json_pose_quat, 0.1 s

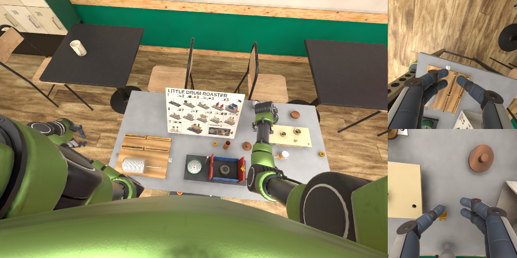R 528 -349 64, -1 4 -100, -18 98 4, 29, tips 0 -24 145, 12 23 146, -12 22 147. L 306 557 232, 0 0 -100, 98 19 0, 15, tips 0 17 145, 12 -16 147, -12 -16 147. Base. Camera 92 6 957, 40 4 -91, 10 -100 0
{"right": {"position": [0.528, -0.349, 0.064], "rotation": [0.002, 0.090, -0.996, -0.021], "gripper": 0.029, "thumb": [0.000, -0.024, 0.145], "index": [0.012, 0.023, 0.146], "middle": [-0.012, 0.022, 0.147]}, "left": {"position": [0.306, 0.557, 0.232], "rotation": [0.000, 0.638, 0.770, 0.001], "gripper": 0.015, "thumb": [0.000, 0.017, 0.145], "index": [0.012, -0.016, 0.147], "middle": [-0.012, -0.016, 0.147]}, "base": [0.000, 0.000, 0.000]}

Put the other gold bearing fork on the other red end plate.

{"right": {"position": [0.538, -0.353, 0.067], "index": [0.012, 0.022, 0.146]}, "left": {"position": [0.306, 0.557, 0.231], "thumb": [0.000, 0.016, 0.145], "middle": [-0.012, -0.015, 0.147]}}
